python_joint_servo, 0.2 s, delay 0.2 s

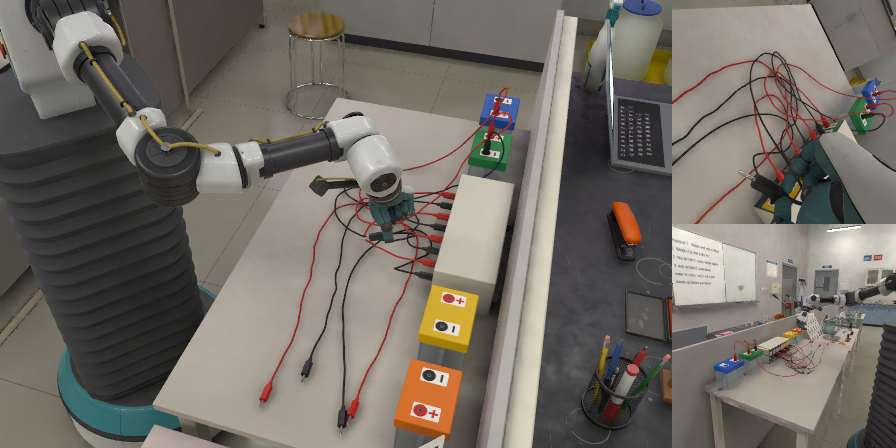R joints 4 70 82 86 -69 -71, 402 -599 179, 8 -32 -94, 57 79 -22, 0, tips 17 36 106, 19 53 107, 6 45 63, -10 43 56, -22 41 51. Torso joints 412. Base. Camera -132 -1309 1019, 37 64 -67, 86 -50 0
arm.servo_j([0.077, 1.226, 1.424, 1.508, -1.202, -1.243])
arm.gripper.move(0.000)
arm.move_thumb(0.017, 0.036, 0.106)
arm.move_index(0.019, 0.053, 0.107)
arm.move_middle(0.006, 0.045, 0.063)
arm.move_ring(-0.010, 0.043, 0.056)
arm.move_little(-0.022, 0.041, 0.051)
torso.move(0.412)
base.move(0.000, 0.000, 0.000)

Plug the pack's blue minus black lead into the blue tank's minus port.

arm.servo_j([0.198, 1.146, 1.416, 1.252, -1.170, -0.911])
arm.move_thumb(0.018, 0.041, 0.104)
arm.move_index(0.019, 0.049, 0.105)
arm.move_little(-0.021, 0.041, 0.051)
